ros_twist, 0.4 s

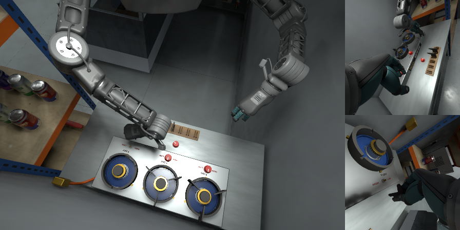R 482 -152 159, -40 -5 -92, 13 -99 0, 0, tips 15 40 123, 21 54 125, 7 53 125, -10 42 56. L 486 286 313, 3 7 -100, -52 85 5, 36, tips 15 -22 124, 24 -72 126, 7 -72 126, -10 -40 66. Base. Camera 744 -35 917, -41 7 -91, 8 100 4

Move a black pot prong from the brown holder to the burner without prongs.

right_twist: {linear: {x: 0.154, y: -0.179, z: 0.055}, angular: {x: -0.03, y: -0.03, z: 0.84}}
right_gripper: {position: 0.000}
right_thumb: {thumb_x: -0.002, thumb_y: -0.001, thumb_z: 0.002}
right_index: {index_x: 0.000, index_y: 0.000, index_z: 0.000}
right_middle: {middle_x: 0.000, middle_y: 0.000, middle_z: 0.000}
right_ring: {ring_x: 0.000, ring_y: 0.003, ring_z: -0.002}
left_twist: {linear: {x: 0.000, y: 0.000, z: 0.000}, angular: {x: 0.00, y: 0.00, z: 0.00}}
left_gripper: {position: 0.035}
left_thumb: {thumb_x: 0.000, thumb_y: 0.000, thumb_z: 0.000}
left_index: {index_x: 0.000, index_y: 0.000, index_z: 0.000}
left_middle: {middle_x: 0.000, middle_y: 0.000, middle_z: 0.000}
left_ring: {ring_x: 0.000, ring_y: 0.000, ring_z: 0.000}
cmd_vel: {linear: {x: 0.000, y: 0.000}, angular: {z: 0.000}}
